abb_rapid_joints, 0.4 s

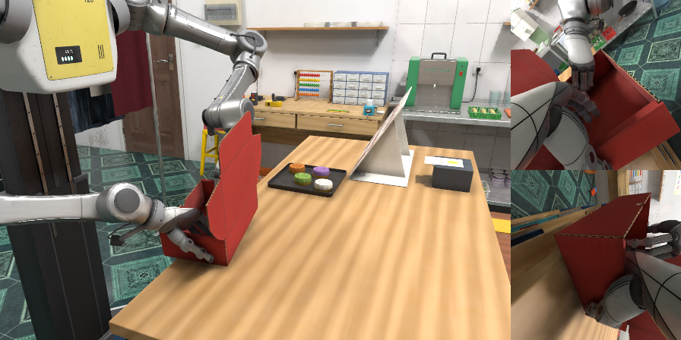R joints 15 41 -62 105 6 -22 -31, 534 -108 876, 73 4 -68, -8 100 -3, 4, tips 17 42 134, 24 63 134, 6 62 134, -11 60 130. L joints 56 50 -96 116 41 -33 12, 491 79 925, 9 8 -99, -14 99 7, 71, tips 11 -4 134, 25 -92 136, 6 -91 135, -12 -92 131. Torso joints 914. Base. Camera 943 -759 1366, -38 85 -35, 91 41 -1
T_ROB_R: MoveAbsJ [14.6,41.4,-61.8,105.5,6.1,-22.5,-31.4], vmax, fine, tool0;
T_ROB_R: g_MoveTo 3.6;
T_ROB_R: Set_thumb [17.2,42.4,134.0];
T_ROB_R: Set_index [23.8,62.7,133.9];
T_ROB_R: Set_middle [6.5,61.7,133.6];
T_ROB_R: Set_ring [-10.8,59.7,130.3];
T_ROB_L: MoveAbsJ [56.0,49.7,-95.5,115.9,40.7,-33.0,12.2], vmax, fine, tool0;
T_ROB_L: g_MoveTo 71.1;
T_ROB_L: Set_thumb [11.0,-4.4,133.9];
T_ROB_L: Set_index [25.5,-91.9,135.6];
T_ROB_L: Set_middle [6.3,-91.4,135.4];
T_ROB_L: Set_ring [-11.7,-91.9,131.2];
Set_torso [913.7];
Set_base [0.0,0.0,0.0];

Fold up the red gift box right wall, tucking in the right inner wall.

T_ROB_R: MoveAbsJ [16.2,39.5,-61.7,103.8,6.5,-23.9,-30.8], vmax, fine, tool0;
T_ROB_R: g_MoveTo 0.0;
T_ROB_R: Set_thumb [21.2,75.6,117.5];
T_ROB_R: Set_index [22.0,47.2,127.4];
T_ROB_R: Set_middle [6.1,54.6,130.4];
T_ROB_R: Set_ring [-10.7,56.3,129.1];
T_ROB_L: MoveAbsJ [46.7,55.9,-87.3,130.2,24.8,-48.0,30.0], vmax, fine, tool0;
T_ROB_L: g_MoveTo 68.7;
T_ROB_L: Set_thumb [12.2,-9.8,134.2];
T_ROB_L: Set_index [25.0,-95.0,135.6];
T_ROB_L: Set_middle [6.3,-94.4,135.5];
T_ROB_L: Set_ring [-11.7,-94.9,131.2];
Set_base [-0.1,0.0,0.0];
